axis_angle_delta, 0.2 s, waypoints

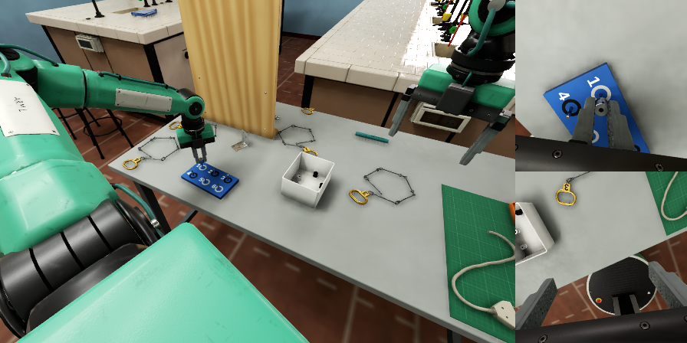R 573 71 335, 0 0 -100, 0 -100 0, 110. L 421 630 56, -1 0 -100, 90 -44 0, 15. Camera 114 60 589, 52 50 -70, 69 -72 0

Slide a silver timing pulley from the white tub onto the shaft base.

right rotation: 0.73 -0.68 -0.01 0.1
left position: 0.0 0.0 -0.3; rotation: 0.50 -0.86 -0.02 0.1; gripper: 0.0
